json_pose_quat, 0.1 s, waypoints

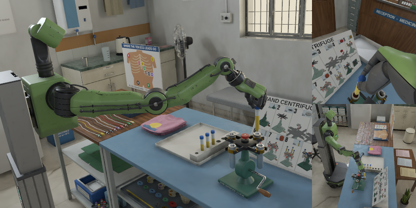R 697 -550 324, 31 15 -94, 42 -91 -1, 6, tips 16 31 124, 16 60 126, 6 45 63, -10 42 56. Base. Camera -236 -1354 791, 48 81 -33, 84 -54 -10
{"arm": {"position": [0.697, -0.550, 0.324], "rotation": [0.040, -0.962, -0.210, -0.170], "gripper": 0.006, "thumb": [0.016, 0.031, 0.124], "index": [0.016, 0.060, 0.126], "middle": [0.006, 0.045, 0.063], "ring": [-0.010, 0.042, 0.056]}, "base": [0.000, 0.000, 0.000]}

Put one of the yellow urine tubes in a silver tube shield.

{"arm": {"position": [0.697, -0.551, 0.281], "rotation": [0.039, -0.962, -0.210, -0.170], "gripper": 0.000, "thumb": [0.016, 0.042, 0.121], "index": [0.018, 0.047, 0.122], "middle": [0.006, 0.045, 0.062]}}
